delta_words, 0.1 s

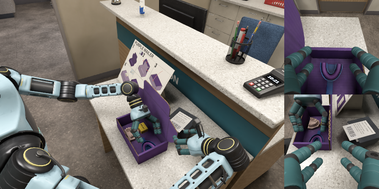R 153 572 405, -38 64 66, 87 0 50, 36, tips 19 -26 131, 19 26 131, -19 26 131, -19 -26 131. L 29 639 473, 37 64 -67, -87 0 -49, 72, tips 19 44 131, 19 -44 131, -19 -45 131, -19 44 131. Base. Camera 746, 0 65 76, 100 0 0

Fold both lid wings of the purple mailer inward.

R right 0 open 1t500500500i500500500m500500500r500500500 L left 23 up 15 away 35 tipaway 1 cw 1 tipleft 1 close 22t500488500i500511500m500512500r500488500
